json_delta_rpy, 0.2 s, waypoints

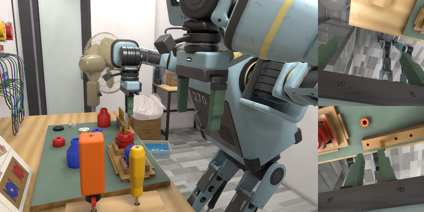R 376 -133 133, 0 1 -100, 0 -100 -1, 24. L 360 332 256, -1 0 -100, 0 -100 0, 110. Base. Camera 593 706 383, -37 -90 -25, -93 37 5

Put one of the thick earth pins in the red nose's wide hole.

{"right": {"position": {"x": -9.5, "y": -23.1, "z": -13.0}, "rotation": {"roll": -0.3, "pitch": 0.3, "yaw": 0.0}}, "left": {"position": {"x": 0.1, "y": 0.7, "z": 0.0}}, "base": {"forward": 0.0, "left": 0.1, "turn_left": 0.0}}
